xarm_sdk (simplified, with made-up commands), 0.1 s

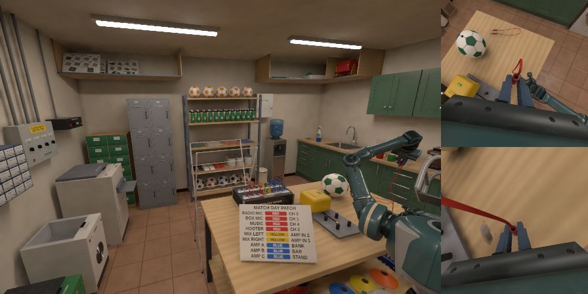R 534 259 50, 29 54 -79, 67 -70 -24, 13. L 485 258 497, 54 20 -82, 3 -98 -22, 13. Base. Camera -990 -52 862, 52 82 -23, 84 -53 -1
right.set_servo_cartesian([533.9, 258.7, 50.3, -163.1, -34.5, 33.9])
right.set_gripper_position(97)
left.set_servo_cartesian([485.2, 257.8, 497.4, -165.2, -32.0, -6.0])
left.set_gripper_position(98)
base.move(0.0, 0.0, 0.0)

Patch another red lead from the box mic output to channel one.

right.set_servo_cartesian([533.7, 258.6, 50.4, -163.2, -34.5, 34.0])
right.set_gripper_position(7)
left.set_servo_cartesian([485.0, 257.5, 497.8, -165.1, -32.0, -6.0])
left.set_gripper_position(0)
base.move(-0.2, -0.1, 0.0)
